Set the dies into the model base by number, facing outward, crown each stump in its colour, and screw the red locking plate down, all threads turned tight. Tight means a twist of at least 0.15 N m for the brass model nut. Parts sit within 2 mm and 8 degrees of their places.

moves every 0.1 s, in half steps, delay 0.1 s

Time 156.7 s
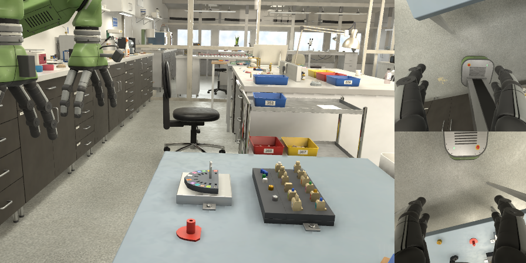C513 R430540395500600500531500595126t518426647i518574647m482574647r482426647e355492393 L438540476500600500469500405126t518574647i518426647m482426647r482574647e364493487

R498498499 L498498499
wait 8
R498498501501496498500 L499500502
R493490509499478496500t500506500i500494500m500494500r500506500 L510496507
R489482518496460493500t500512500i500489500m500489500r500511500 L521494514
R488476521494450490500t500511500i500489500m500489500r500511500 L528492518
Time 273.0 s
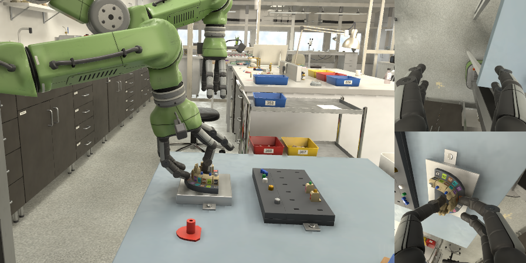C513 R498562432520595523405525481024t518466646i518506645m482508646r482401632e420507378 L514535527500600500509500400126t518574647i518426647m482426647r482574647e446487494

Ri500497498
hold
hold
Rt500500501
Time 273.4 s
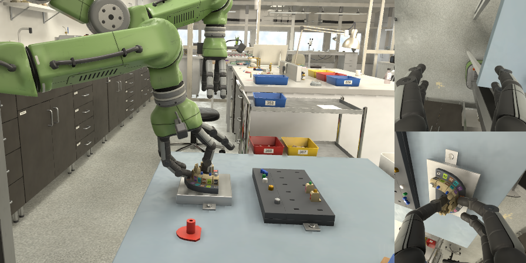C513 R499562432521595523405525481017t518470647i518503643m482508646r482401632e420507378 L514535527500600500509500400126t518574647i518426647m482426647r482574647e446487494

Ri500501500
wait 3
R498480499
R502458499
R518444497500504500500i500500501
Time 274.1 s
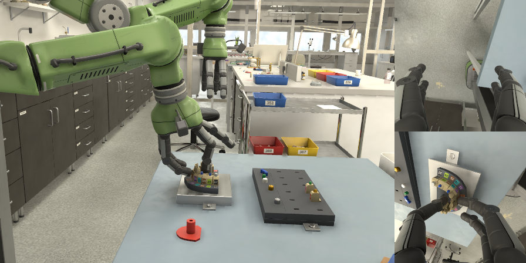C513 R499560432520595523405525481017t518470648i518503643m482508646r482401632e420507378 L514535527500600500509500400126t518574647i518426647m482426647r482574647e446487494

R539444494499508502500
R571462491499510502500
R597484488499512502500
R610498487499514502500i500501500
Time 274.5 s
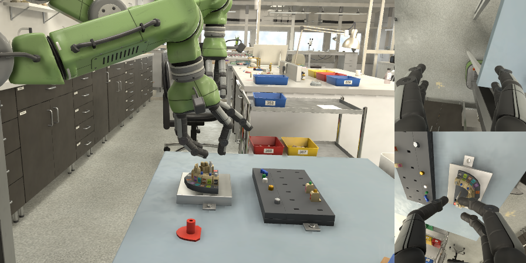C513 R509551431521595522404524486018t518470648i518504644m482508646r482401632e427506382 L514535527500600500509500400126t518574647i518426647m482426647r482574647e446487494

R612500486499514502500
R608502485499514502500
R608500485499514502500
R606500486499514502500
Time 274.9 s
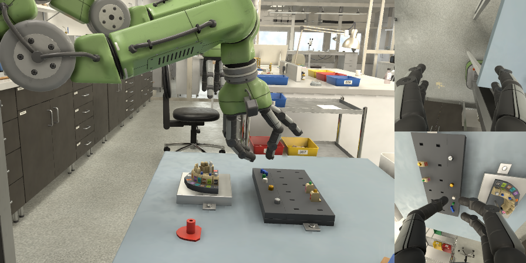C513 R532551428520596520402522496018t518470648i518504644m482508646r482401632e445506390 L514535527500600500509500400126t518574647i518426647m482426647r482574647e445487494

R601502487499514502500
R582520488500514500500
R558540492500510500500
R529552494500506500500
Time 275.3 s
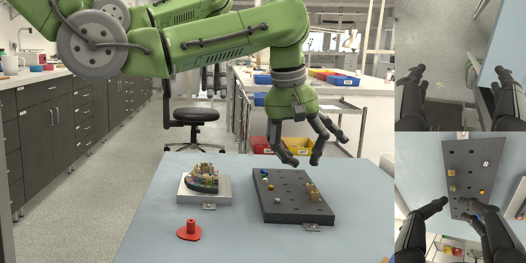C513 R552554425520596518402519505019t518470648i518504644m482508646r482401632e464502394 L514535527500600500509500400126t518574647i518426647m482426647r482574647e445487494

R507550498
R496540499501502498500
R496528501
R498514501
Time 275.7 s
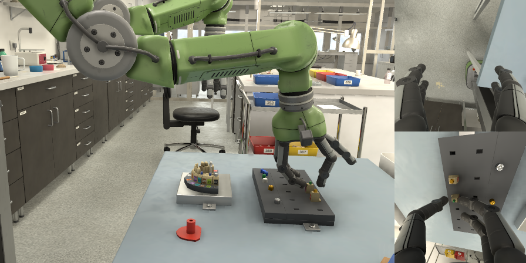C513 R554563425520596518402519507019t518470648i518504644m482508646r482401632e467502395 L514535527500600500509500400126t518574647i518426647m482426647r482574647e445487494

R496506499
hold
hold
Rt500505499i500495497
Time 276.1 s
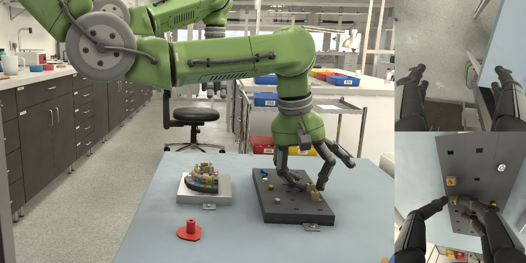C513 R554565425520596518402519507019t518470648i518504644m482508646r482401632e466503394 L514535527500600500509500400126t518574647i518426647m482426647r482574647e445487494

hold
Rt500505498
Ri500497498
Rt500504498i500496497
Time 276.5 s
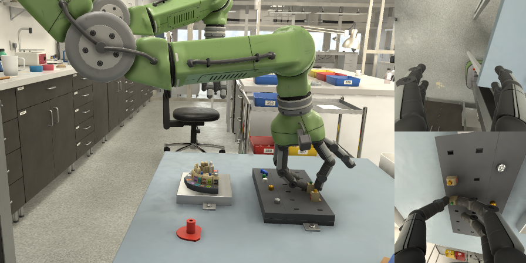C513 R554565425520596518402520507011t518474647i518501642m482508646r482401632e466503394 L514535527500600500509500400126t518574647i518426647m482426647r482574647e445487494

Rt500505498i500494496
Rt500507498i500493495
Rt500508498i500492495
Rt500509498i500491495
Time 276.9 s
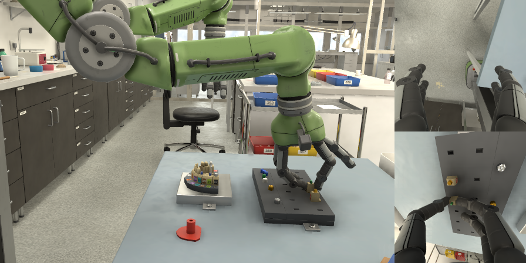C513 R554565425520596518402520507009t518474646i518500640m482508646r482401632e466503394 L514535527500600500509500400126t518574647i518426647m482426647r482574647e445487494

Rt500510498
hold
hold
R498484499
R498464499
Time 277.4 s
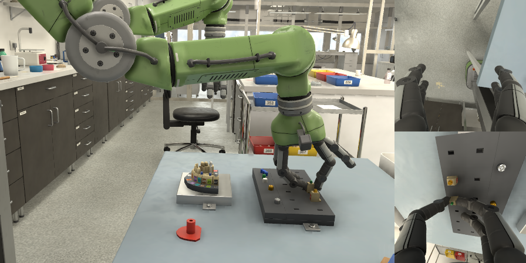C513 R554565425520596518402520507009t518475647i518500640m482508646r482401632e466503394 L514535527500600500509500400126t518574647i518426647m482426647r482574647e445487494

R498442501500508500500
R491430504499516498500
R461438514499526498500
R428458525498532499500
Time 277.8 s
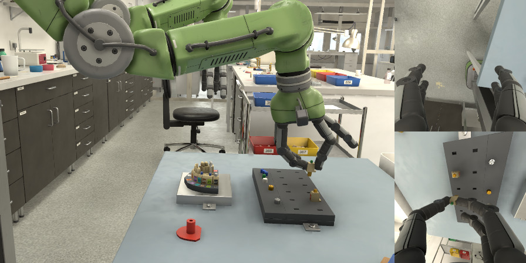C513 R553553425523596516403521514009t518475647i518500640m482508646r482401632e465502395 L514535527500600500509500400126t518574647i518426647m482426647r482574647e445487494

R405480533500536500500
R398492536501538498500
R395500535499538498500
R395502535498538499500
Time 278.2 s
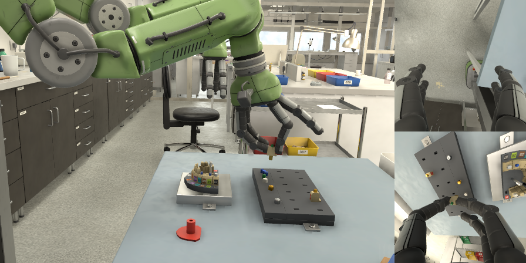C513 R535549432528596509410523538009t518475647i518500640m482508646r482401632e451505394 L514535527500600500509500400126t518574647i518426647m482426647r482574647e445487494

R397502533500536500500
R401502532500536500500
R409502528498534499500
R418506525498530499500
